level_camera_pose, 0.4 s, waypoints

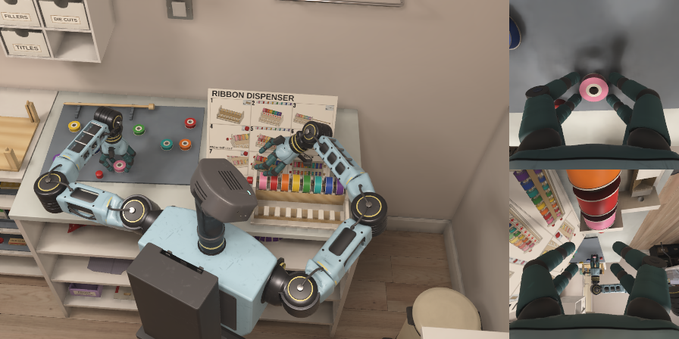R 63 1374 1163, -66 74 14, -21 -1 -98, 50, tips 19 -33 131, 19 33 131, -19 33 131, -19 -33 131. L -425 1517 1261, 0 100 0, 100 0 -7, 38, tips 19 27 131, 19 -27 131, -19 -27 131, -19 27 131. Base. Camera 1544, 2 77 64, 100 -2 0
R516844541434574514479499402050t500500500i500500500m500500500r500500500 L394879565500600500600500493038t500500500i500500500m500500500r500500500 B500500500

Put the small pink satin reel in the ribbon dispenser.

R516843541434574514479499402050 L394879565500600500600500493008t500488500i500513500m500513500r500487500 B500499500
